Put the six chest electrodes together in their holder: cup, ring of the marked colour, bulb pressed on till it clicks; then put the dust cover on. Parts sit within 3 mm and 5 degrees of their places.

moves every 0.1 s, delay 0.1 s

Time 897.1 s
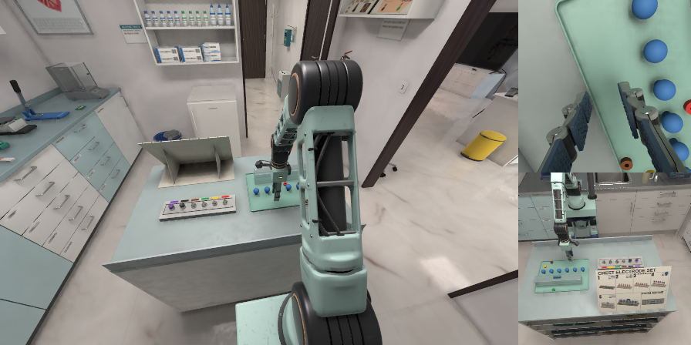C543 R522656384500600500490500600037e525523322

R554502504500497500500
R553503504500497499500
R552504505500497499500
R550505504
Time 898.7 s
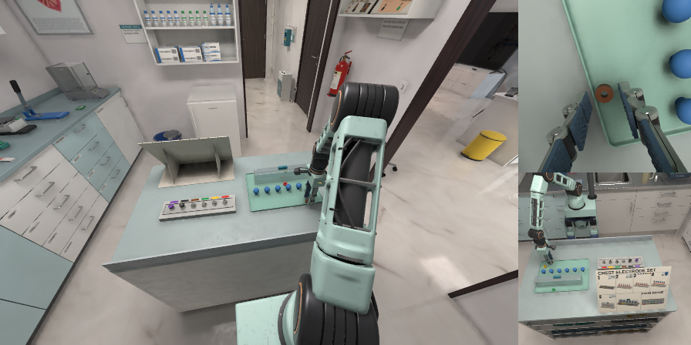C543 R561668387500600500484500599037e548533329

hold
hold
R500500499500500500479
hold
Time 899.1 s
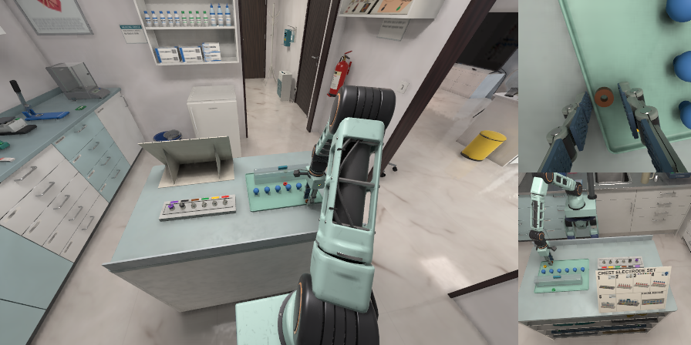C543 R561670388500600500484500599037e548535331

R500500500
hold
hold
hold
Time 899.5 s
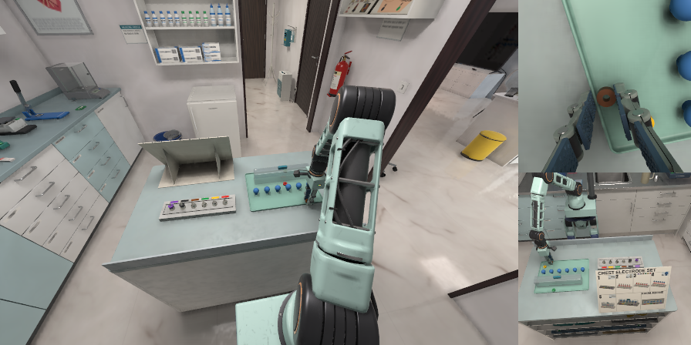C543 R561670387500600500484500599026e548535331

hold
hold
hold
hold
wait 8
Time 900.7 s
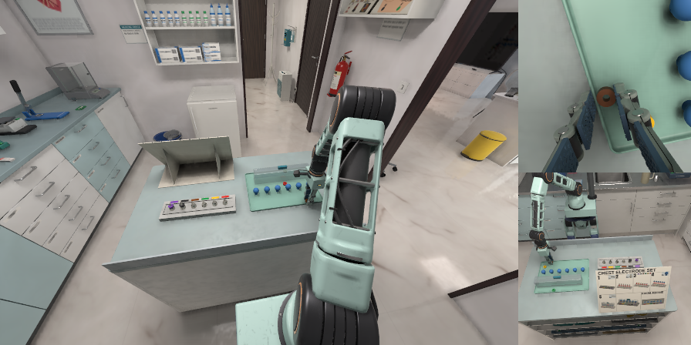C543 R561670387500600500484500599026e548535331

hold
hold
hold
hold
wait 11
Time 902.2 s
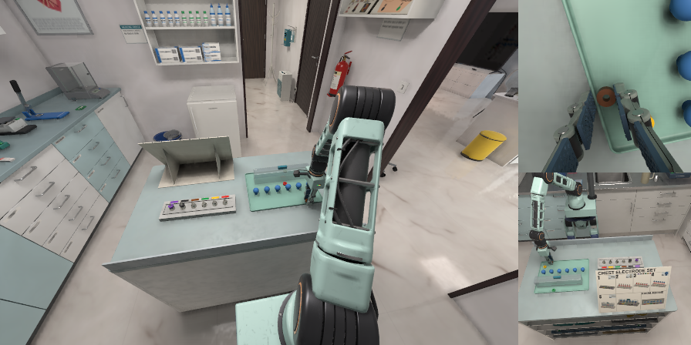C543 R561670387500600500484500599026e548535331

hold
hold
hold
hold
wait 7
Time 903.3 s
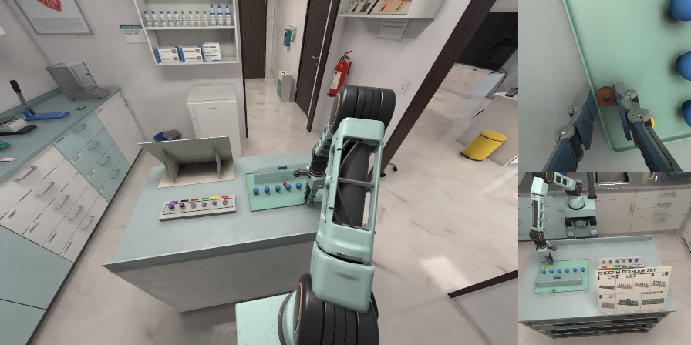C543 R561670387500600500484500599026e548535331

hold
hold
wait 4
R499498500
R497492500
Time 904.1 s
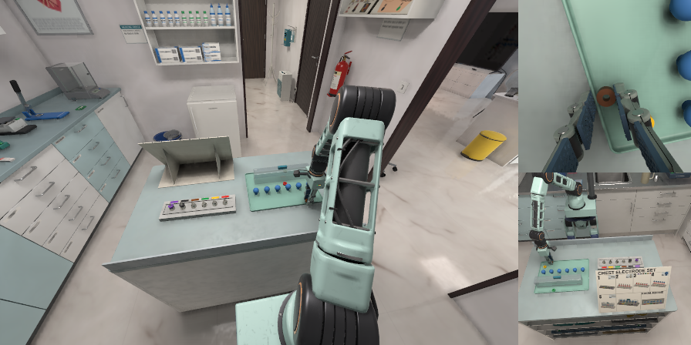C543 R561670387500600500484500599026e548535331

R491486499
R475484499
R459486497
R450488496
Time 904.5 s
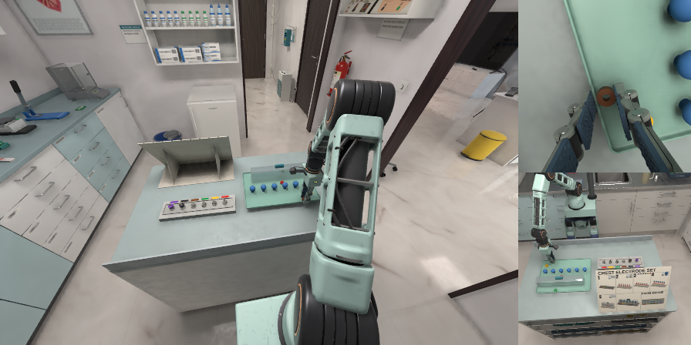C543 R554665387500600500485500599026e545532329

R448489496e469489493
R448489497501499500500
R440490496
R442490497
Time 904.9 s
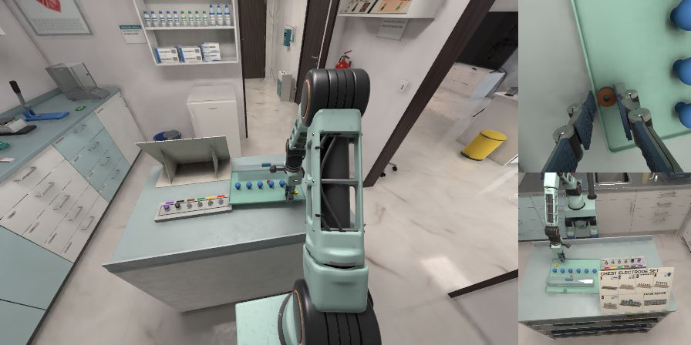C543 R532661385501600501485499599027e531527326

R447492496499499501500
R447492496
R447491496
R448491496
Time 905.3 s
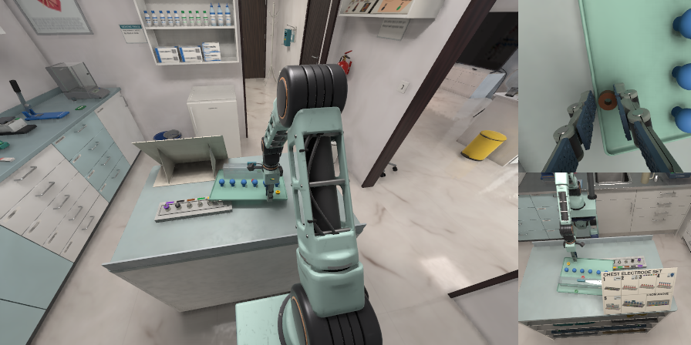C543 R509657383501600500486500599026e521525323

R447492497
R447492497501499500500
R447491496
R447491496
